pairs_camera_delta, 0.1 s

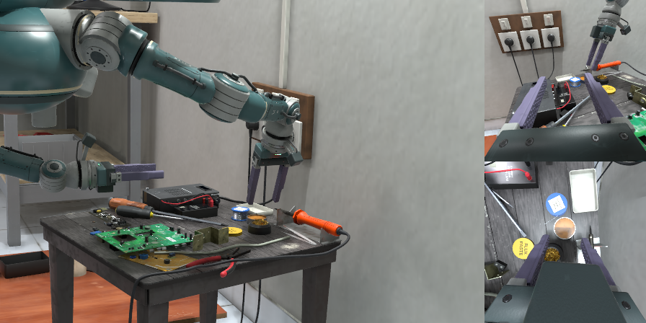R 49 83 1757, -18 85 49, 90 -6 42, 55. L -203 22 1761, 94 -4 34, 34 20 -92, 66. Camera 504, 3 -98 -20

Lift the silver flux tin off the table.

R: position x=-7 y=+24 z=+13 rotation rx=+0.4 ry=+0.0 rz=+0.3 | L: position x=+0 y=+0 z=+0
